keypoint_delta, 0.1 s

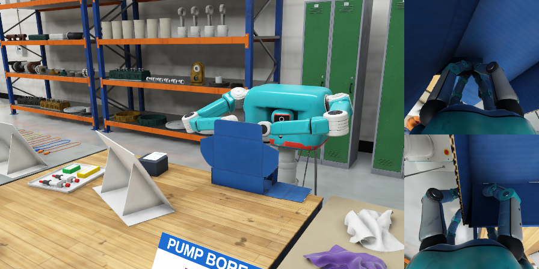R 125 613 1651, 2 100 -1, -98 2 -20, 46, tips 0 -31 121, 34 0 122, 0 28 121, -29 0 121. L 247 599 1447, -7 98 -19, -69 9 72, 2, tips 0 8 122, 7 0 123, 0 -8 122, -7 0 122. Base. Camera 1454, -1 26 96, 100 2 0

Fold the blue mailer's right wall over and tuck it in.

R500498502494501500503500502t500500500i494500498m500499500r501500500 L501512498504500500498501506t500476481i465500466m500535467r534500468 B500500500
